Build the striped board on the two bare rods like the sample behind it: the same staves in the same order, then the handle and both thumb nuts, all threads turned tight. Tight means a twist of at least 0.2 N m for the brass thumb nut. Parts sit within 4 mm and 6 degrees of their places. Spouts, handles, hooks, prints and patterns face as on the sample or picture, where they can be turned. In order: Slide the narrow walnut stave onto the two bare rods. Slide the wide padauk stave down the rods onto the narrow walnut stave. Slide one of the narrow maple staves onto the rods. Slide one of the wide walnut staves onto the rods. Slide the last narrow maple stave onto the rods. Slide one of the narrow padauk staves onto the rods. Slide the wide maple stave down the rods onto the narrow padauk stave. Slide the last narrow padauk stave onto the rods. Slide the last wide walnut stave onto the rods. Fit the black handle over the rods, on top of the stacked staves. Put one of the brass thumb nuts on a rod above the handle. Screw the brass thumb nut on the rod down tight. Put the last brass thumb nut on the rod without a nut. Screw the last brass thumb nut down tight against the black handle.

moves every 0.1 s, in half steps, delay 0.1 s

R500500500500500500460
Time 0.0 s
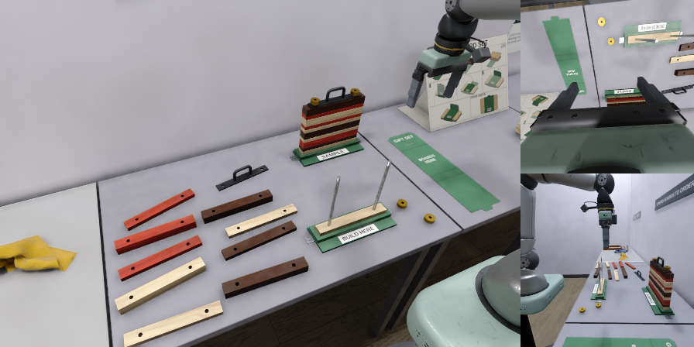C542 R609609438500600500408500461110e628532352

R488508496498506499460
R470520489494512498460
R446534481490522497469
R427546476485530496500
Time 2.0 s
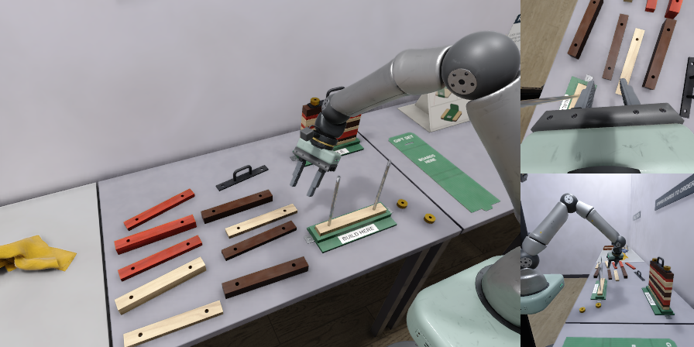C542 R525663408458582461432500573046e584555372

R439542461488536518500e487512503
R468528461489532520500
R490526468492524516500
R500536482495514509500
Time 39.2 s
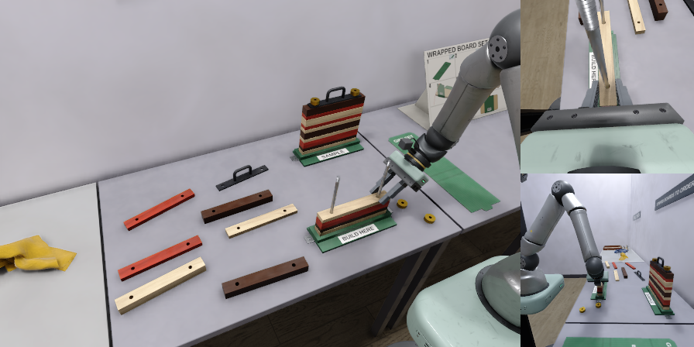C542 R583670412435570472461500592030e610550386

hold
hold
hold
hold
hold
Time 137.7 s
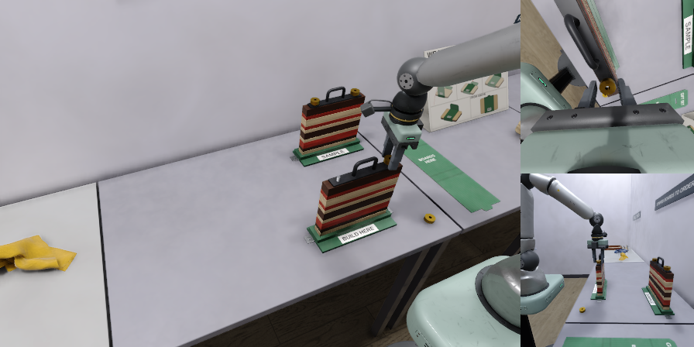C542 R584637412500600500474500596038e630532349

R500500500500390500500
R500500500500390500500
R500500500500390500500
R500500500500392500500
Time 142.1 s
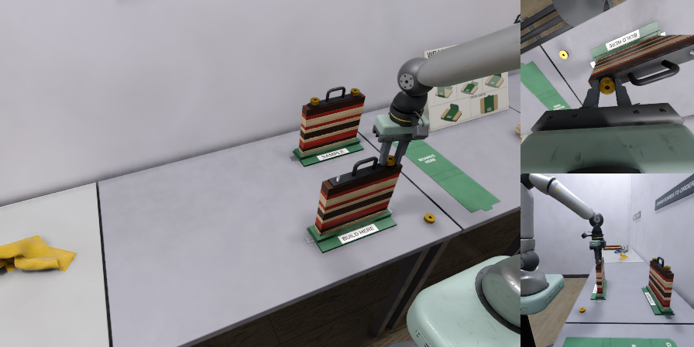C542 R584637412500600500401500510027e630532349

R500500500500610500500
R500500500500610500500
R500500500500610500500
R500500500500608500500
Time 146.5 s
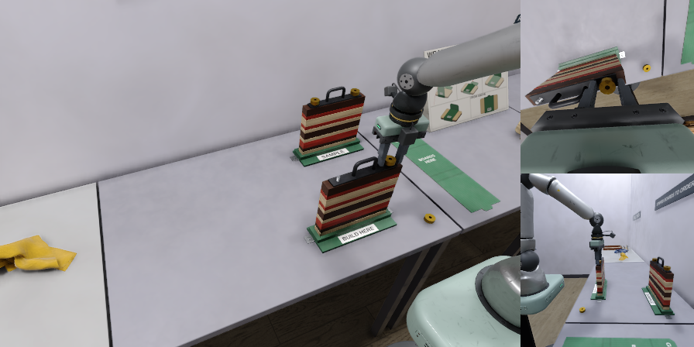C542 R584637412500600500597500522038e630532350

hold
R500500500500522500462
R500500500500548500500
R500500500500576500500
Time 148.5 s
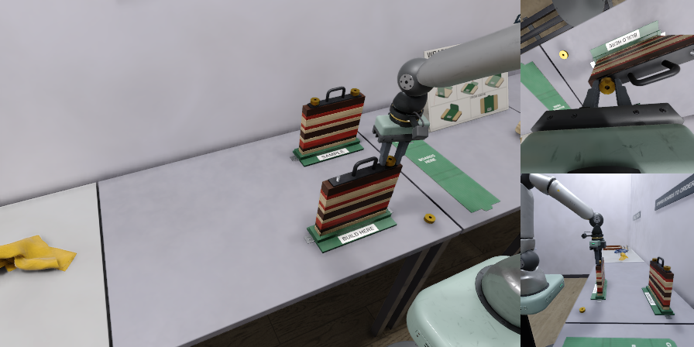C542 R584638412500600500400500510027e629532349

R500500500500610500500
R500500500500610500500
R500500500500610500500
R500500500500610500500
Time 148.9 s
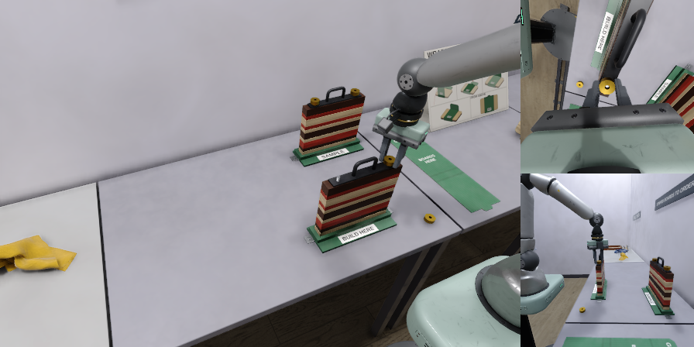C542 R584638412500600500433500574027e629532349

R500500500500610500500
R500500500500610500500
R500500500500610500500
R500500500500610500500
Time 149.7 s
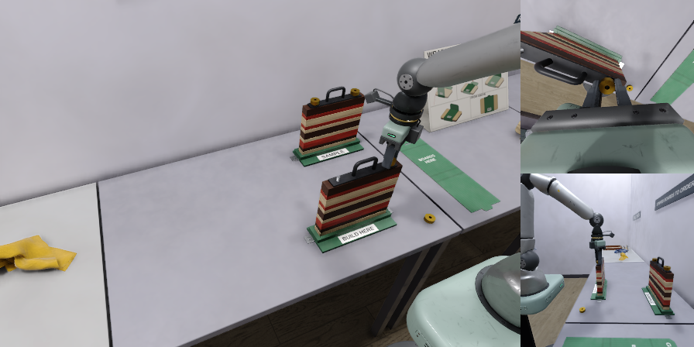C542 R584638412500600500564500577027e629532349

hold
R500500500500476500511
R500500500500450500500
R500500500500424500500
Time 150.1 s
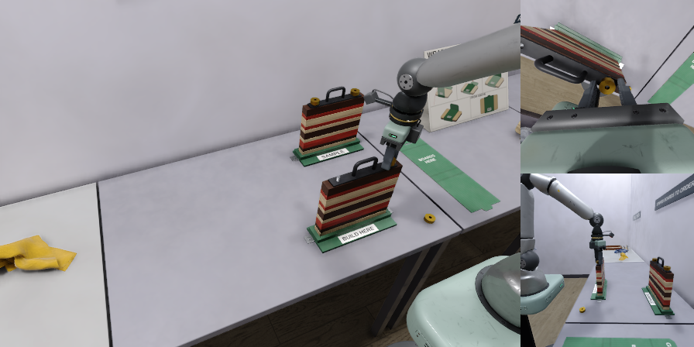C542 R584638412500600500554500584038e629532349

R500500500500402500500
R500500500500392500500
R500500500500392500500
R500500500500392500500
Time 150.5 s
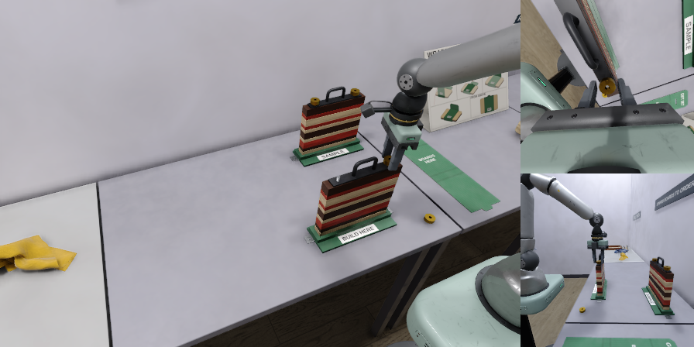C542 R584638412500600500474500597038e629532349

R500500500500390500500
R500500500500390500500
R500500500500390500500
R500500500500390500500
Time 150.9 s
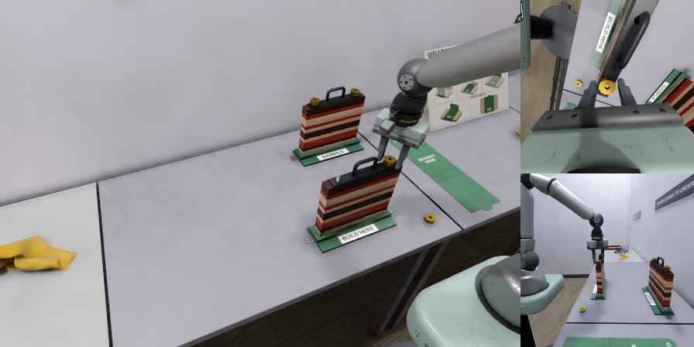C542 R584638412500600500416500554038e629532349

R500500500500390500500
R500500500500390500500
R500500500500390500500
R500500500498392499500
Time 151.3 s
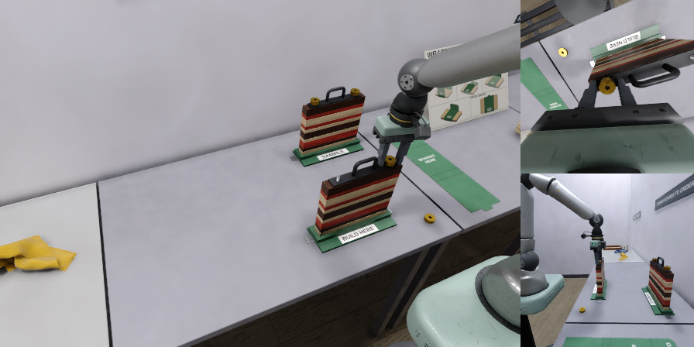C542 R584638412500600500404500474038e629532349

R500500500500392500500
R500500500500390500500
R500500500500390500500
R499500502500390500500
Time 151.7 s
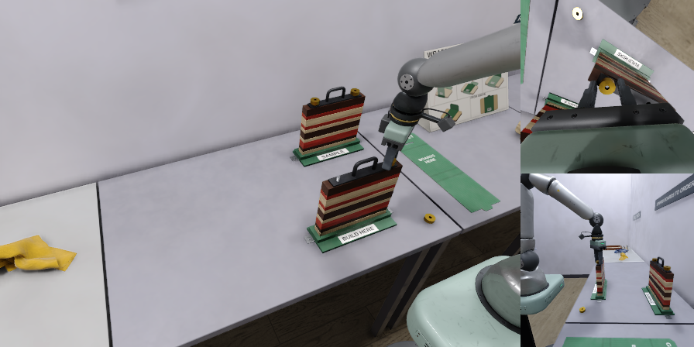C542 R584638412500600500455500411038e630532350

R500500500500390500500
R500500500500390500500
R500500500500392500500
R500500500500392500500
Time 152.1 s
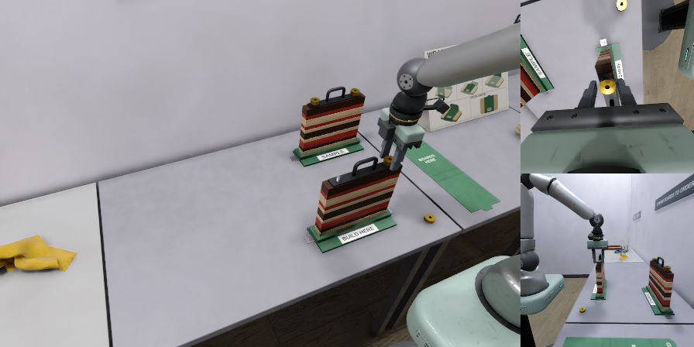C542 R584638412500600500536500407038e630532350

R500500500500390500500
R500500500502390501500
R500500500502390501500
R501500498500390500500
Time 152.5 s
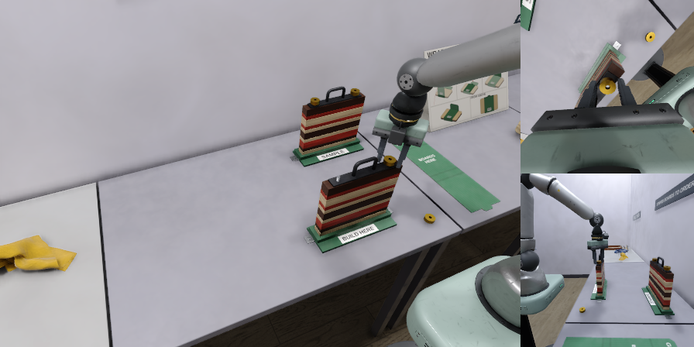C542 R584638412500600500596500474038e630532350

R500500500500398500500
R500500500500438500500
R500500500500478500500
hold
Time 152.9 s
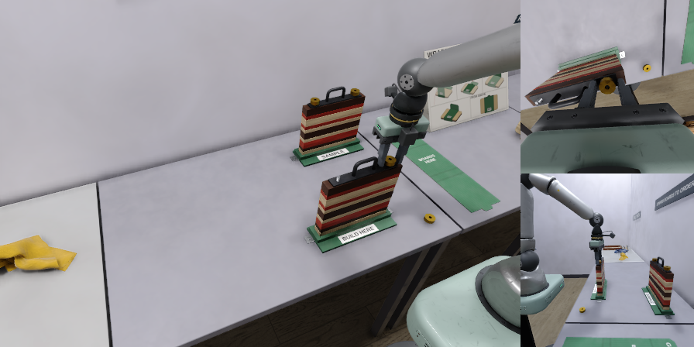C542 R584638412500600500597500522038e630532350

hold
R500500500500524500462
R500500500500550500500
R500500500500576500500
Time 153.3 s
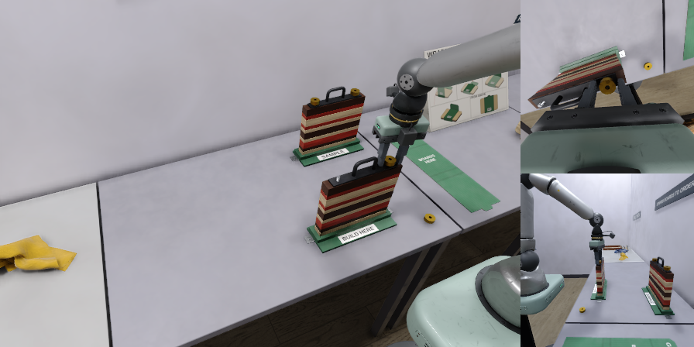C542 R584638412500600500600500504027e630532350

R500500500500598500500
R500500500500608500500
R500500500500608500500
R500500500500610500500
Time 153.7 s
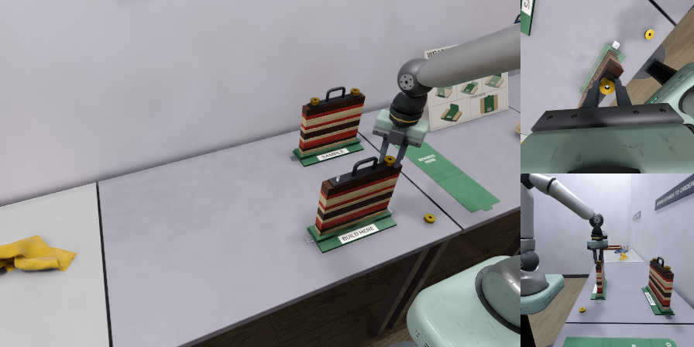C542 R584638412500600500581500441027e630532350

R500500500500610500500
R500500500500610500500
R500500500500610500500
R500500500500608500500
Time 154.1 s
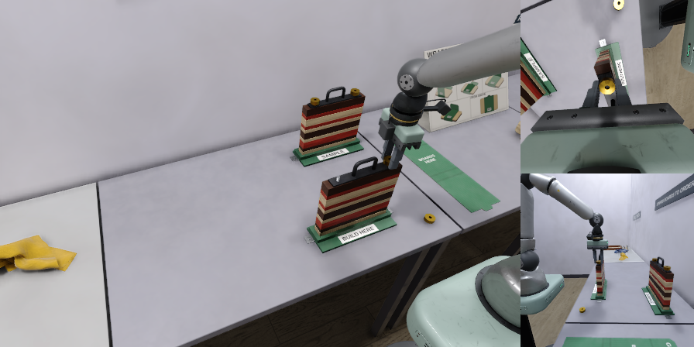C542 R584638412500600500499500400027e630532350

R500500500500608500500
R500500500500610500500
R500500500500610500500
R500500500500610500500
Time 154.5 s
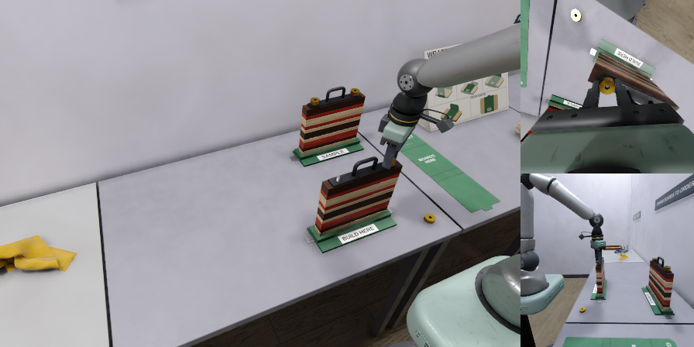C542 R584638412500600500433500426027e629532350

R500500500500610500500
R500500500500610500500
R500500500500610500500
R500500500500610500500
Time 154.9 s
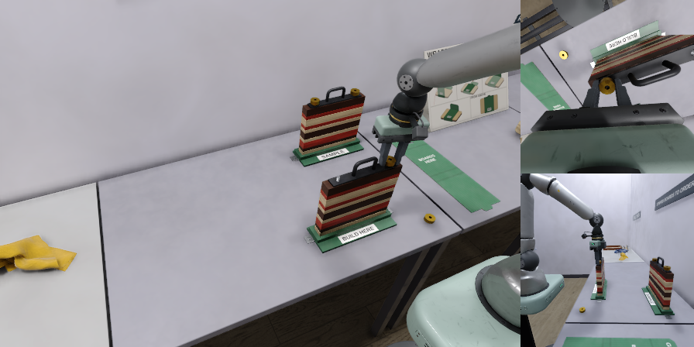C542 R584638412500600500401500510027e629532350

R500500500500610500500
R500500500500610500500
R500500500500608500500
R500500500500608500500
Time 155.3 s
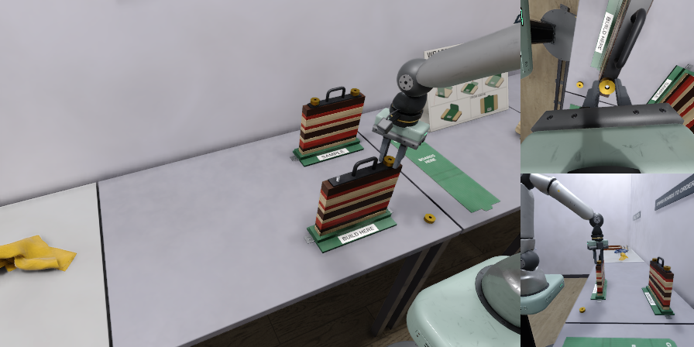C542 R584638412500600500433500574027e629532350

R500500500500610500500
R500500500500610500500
R500500500500610500500
R500500500500610500500
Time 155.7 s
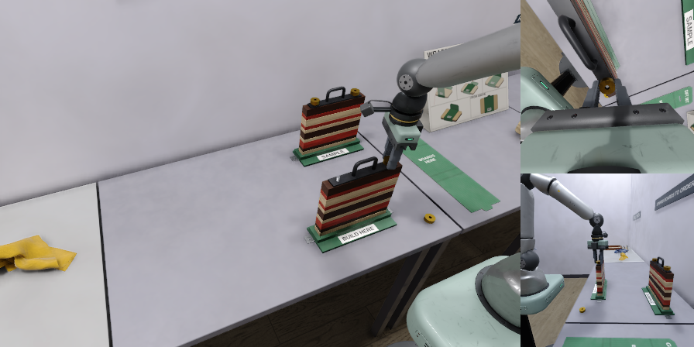C542 R584638412500600500510500600027e629532349

R500500500500602500500
R500500500500564500500
hold
hold
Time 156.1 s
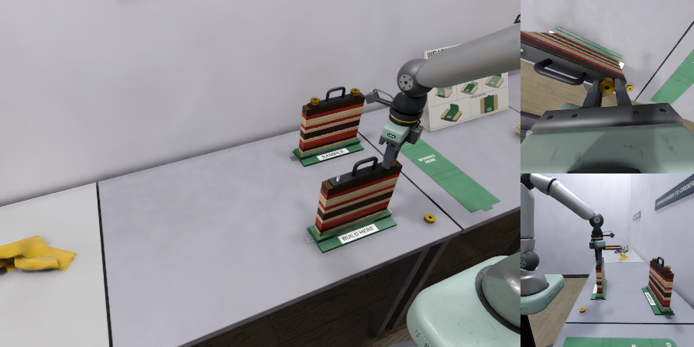C542 R584638412500600500564500577027e629532349

hold
R500500500500478500511
R500500500500452500500
R500500500500424500500
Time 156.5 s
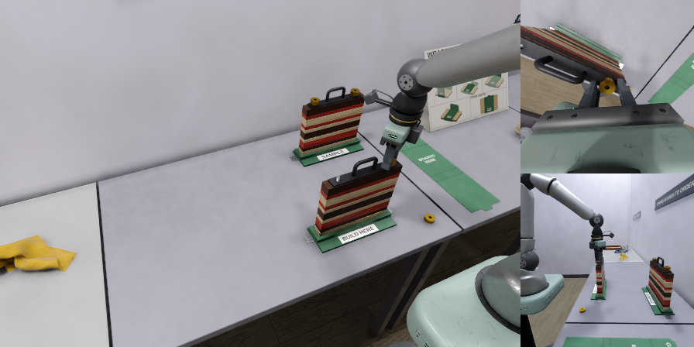C542 R584638412500600500550500587038e629532349

R500500500500402500500
R500500500500392500500
R500500500500390500500
R500500500500390500500
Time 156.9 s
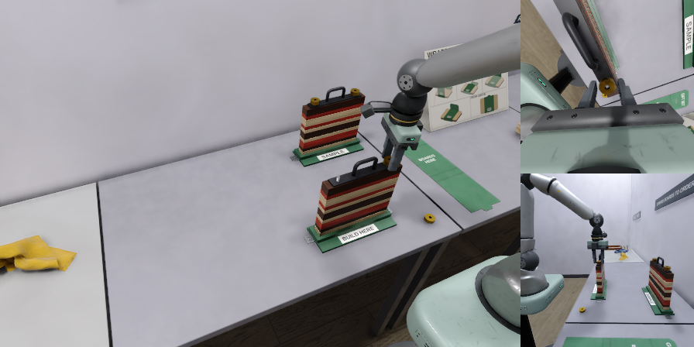C542 R584638412500600500473500596038e629532349

R500500500500392500500
R500500500500392500500
R500500500500390500500
R500500500500390500500
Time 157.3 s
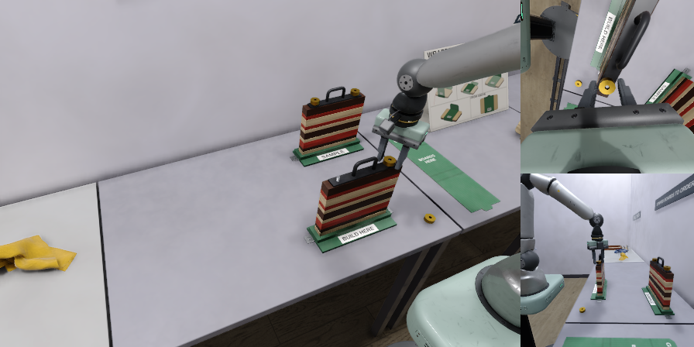C542 R584638412500600500411500545038e629532350

R500500500500390500500
R500500500500390500500
R500500500500390500500
R500500500500390500500
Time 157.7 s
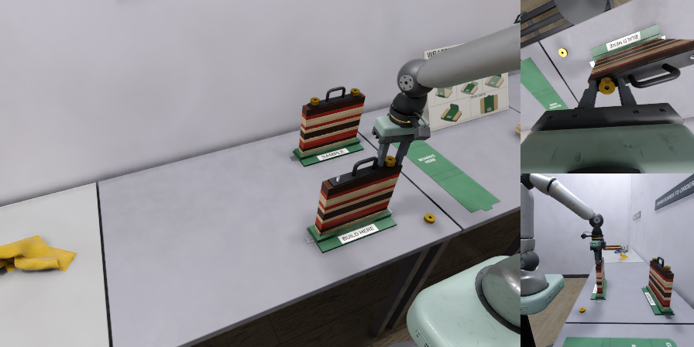C542 R584638412500600500407500464038e629532350

R500500500500390500500
R500500500500392500500
R500500500500392500500
R500500500501390498500
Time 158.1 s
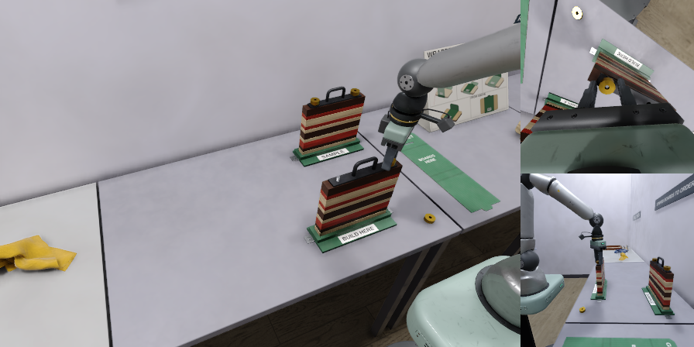C542 R584638412500600500464500407038e629532350

R500500500501390498500
R500500500500390500500
R502500501500390500500
R500500500500392500500
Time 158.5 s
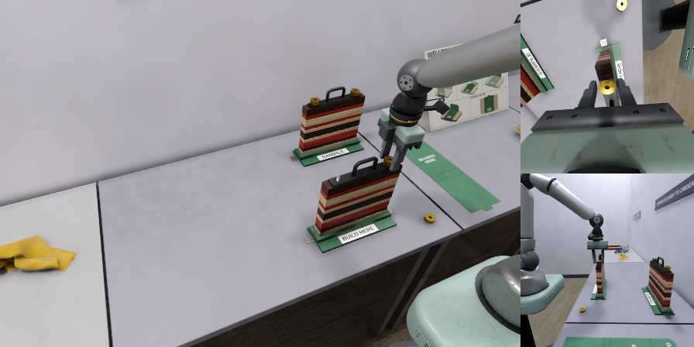C542 R584638412500600500545500411038e630532350

R498500499500392500500
R500500500500390500500
R500500500500390500500
R500500500500390500500
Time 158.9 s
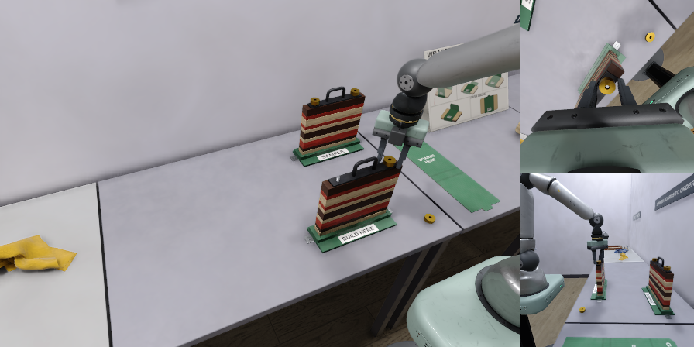C542 R584638412500600500596500473038e630532350

R502500501500398500500
R500500500500436500500
hold
hold
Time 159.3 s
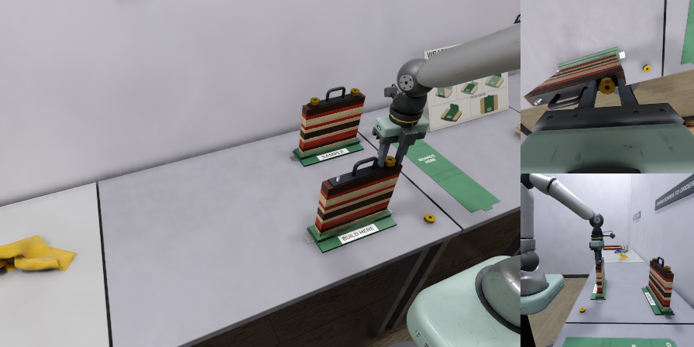C542 R584638412500600500597500522038e630532350

hold
R500500500500522500462
R500500500500548500500
R500500500500576500500
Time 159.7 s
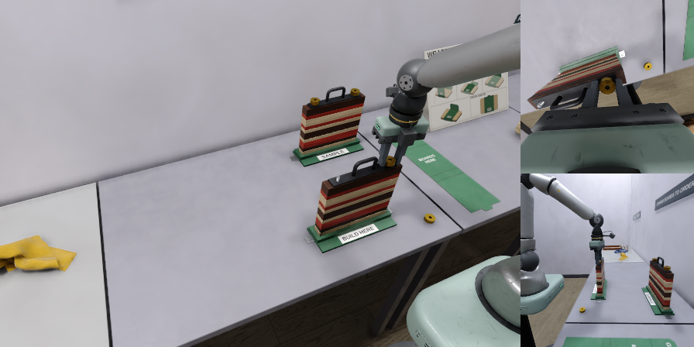C542 R584638412500600500600500505027e630532350

R500500500500598500500
R500500500500608500500
R500500500500610500500
R500500500500610500500
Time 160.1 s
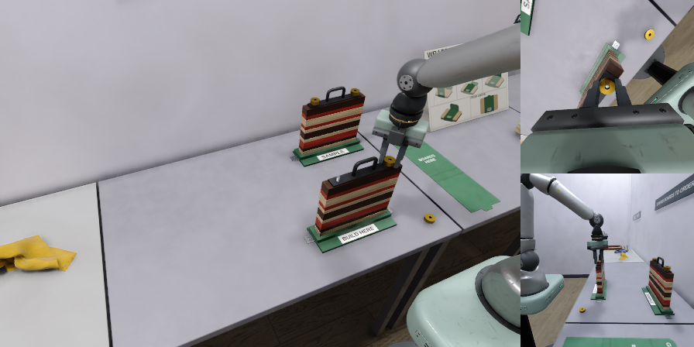C542 R584638412500600500574500433027e630532350

R500500500500610500500
R500500500500610500500
R500500500500610500500
R500500500500610500500
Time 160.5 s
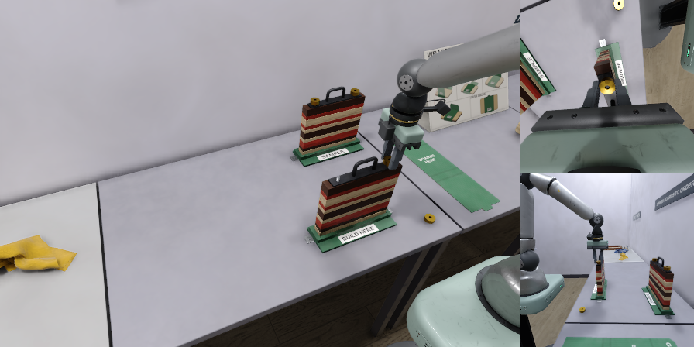C542 R584638412500600500500500400027e629532350

R500500500500610500500
R500500500500610500500
R500500500500612500500
R500500500500612500500
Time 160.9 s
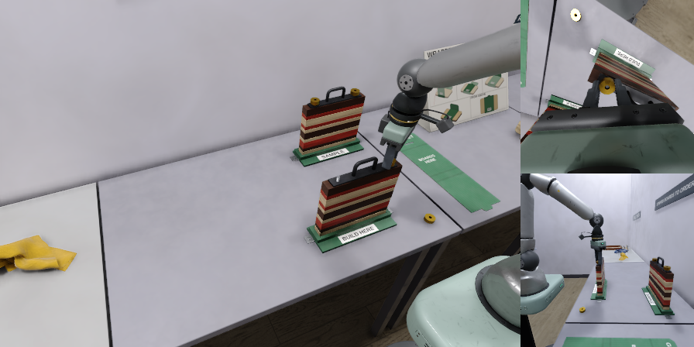C542 R584638412500600500426500433027e629532350

R500500500500610500500
R500500500500610500500
R500500500500612500500
R500500500500612500500
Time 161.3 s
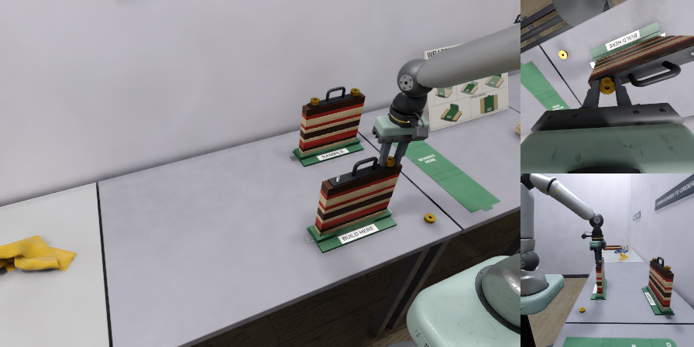C542 R584638412500600500400500509028e629532350

R500500500500606500500
R500500500500486500500
hold
hold
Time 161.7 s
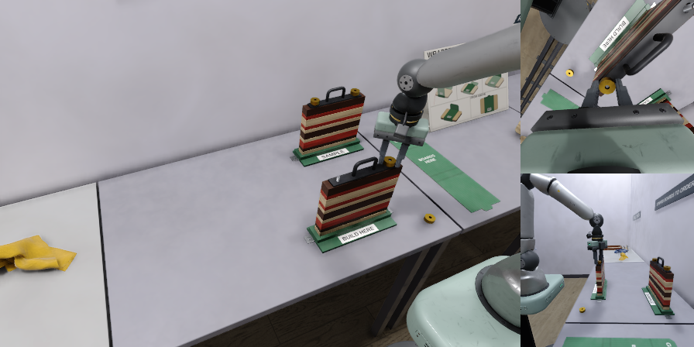C542 R584638412500600500403500524029e629532350

hold
hold
R500500500500546500500
R500500500500590500500
R500500500500594500500
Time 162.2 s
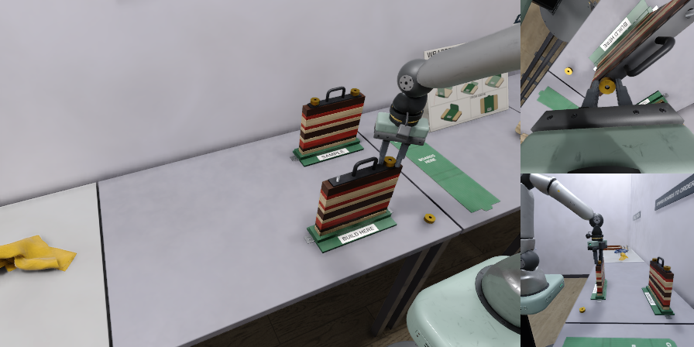C542 R584638412500600500411500545029e629532350

R500500500500576500500
R500500500500544500500
R500500500500516500500
hold
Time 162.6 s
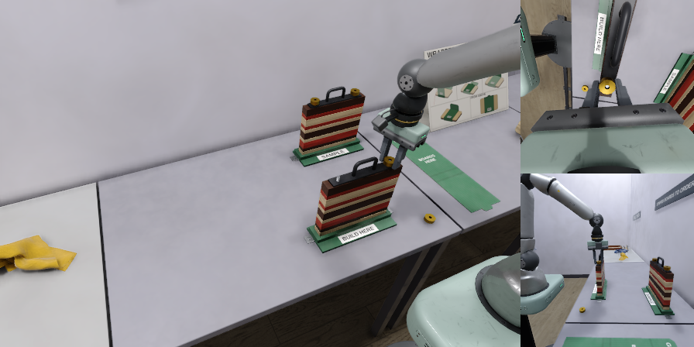C542 R584638412500600500439500579028e629532349

hold
R499500502500504500512
hold
hold
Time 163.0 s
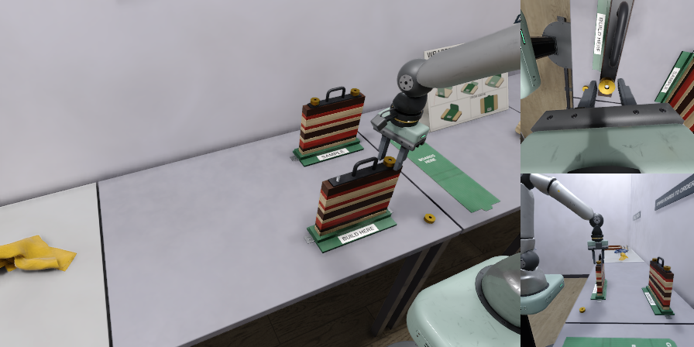C542 R584638412500600500440500580040e629532350

hold
hold
hold
R501486498500500500506
R501468498500498500500
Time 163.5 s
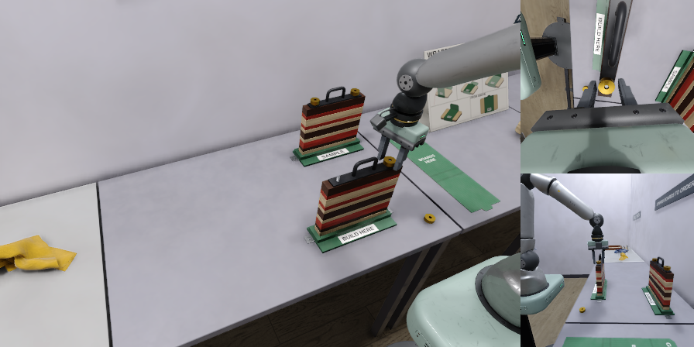C542 R584638412500600500441500580040e629532349

R506450499500492500500
R514442501499486502500
R526456500499474502500
R536480501499462502500
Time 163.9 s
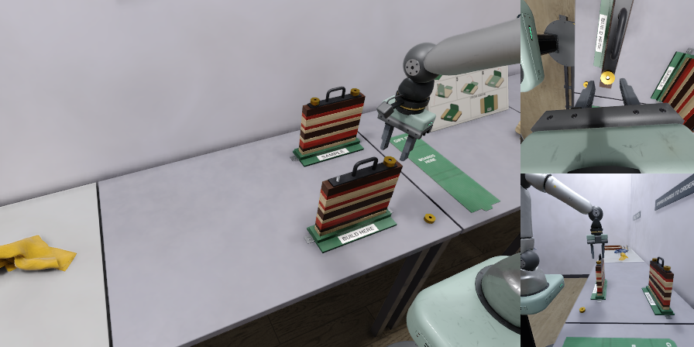C542 R586627412499600500434500575046e633531343

R544506503496450502500
R550524502496444502500
R550534499496442502500
R550536499496440502500
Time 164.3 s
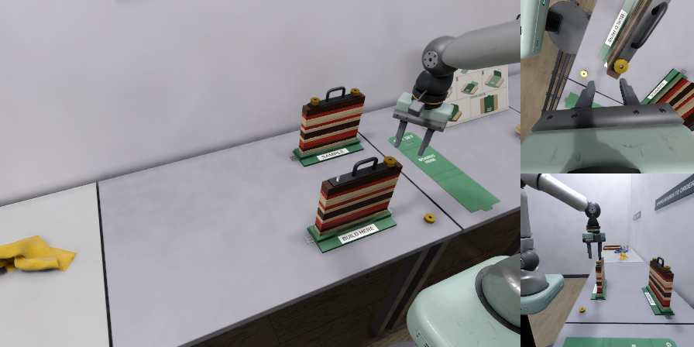C542 R596629413498600497411500545046e635531342

R546538501496440502500
R544538500497440500500
R541538497496440499500
R538540498496440499500
